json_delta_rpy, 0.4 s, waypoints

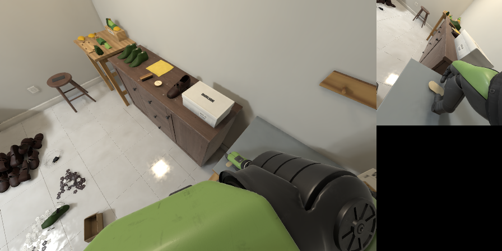R 210 -339 7, 4 -13 -99, 98 19 1, 20, tips 16 23 106, 17 71 108, 6 44 74, -10 40 66. Base. Head -22 58. Camera 112 -26 758, 49 -20 -85, -38 -93 0

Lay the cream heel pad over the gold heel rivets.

{"arm": {"position": {"x": 0.6, "y": -0.1, "z": -8.6}, "rotation": {"roll": -0.4, "pitch": -0.7, "yaw": -0.2}, "thumb": {"thumb_x": 0.0, "thumb_y": -0.2, "thumb_z": 0.0}, "index": {"index_x": -0.4, "index_y": 0.1, "index_z": 0.0}, "middle": {"middle_x": 0.0, "middle_y": 0.0, "middle_z": 0.1}, "ring": {"ring_x": 0.0, "ring_y": 0.0, "ring_z": 0.1}}}
